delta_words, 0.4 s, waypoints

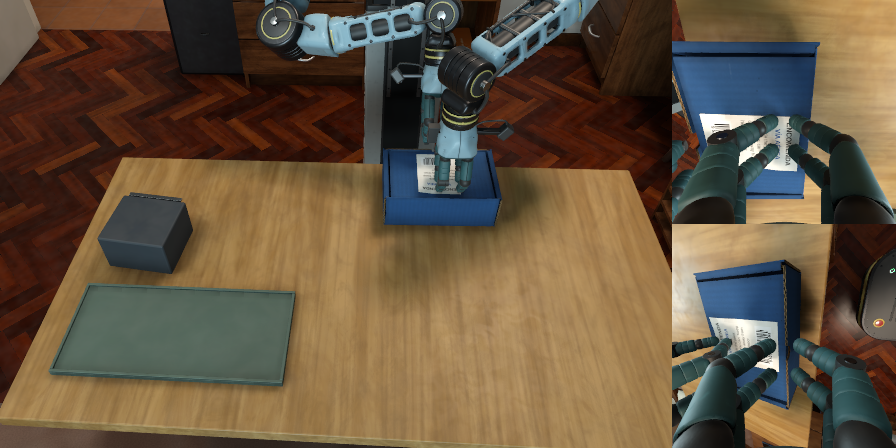R 177 704 900, -1 93 -38, 6 38 92, 17, tips 18 -16 131, 19 17 131, -19 15 131, -19 -15 131. L 189 717 783, 0 100 -1, -5 -1 -100, 10, tips 19 13 131, 19 -14 131, -19 -14 131, -19 12 131. Base. Camera 802, -2 73 69, 100 2 0

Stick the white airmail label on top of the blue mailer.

R left 40 up 20 away 20 tipaway 1 cw 11 tipright 4 open 11t500492500i500505500m500507500r500493500 L left 10 up 10 away 30 tipaway 0 open 4t500503502i500500501m500500500r500503501 B500500500
